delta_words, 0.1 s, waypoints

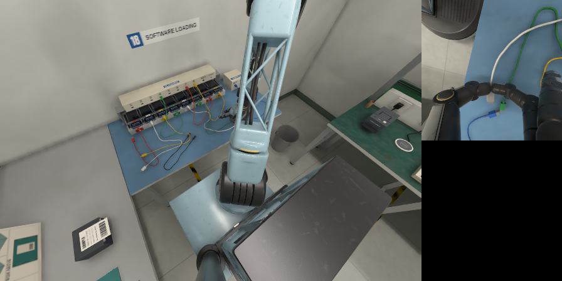R 167 783 620, -5 100 6, -74 -8 67, 0, tips 0 -13 158, 30 113 167, 0 8 160, -30 115 165. Base. Camera 1630, 0 85 53, 100 0 0

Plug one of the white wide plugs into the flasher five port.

R up 1 tipaway 0t500504497i500506495m500490494r500498502 B500500500
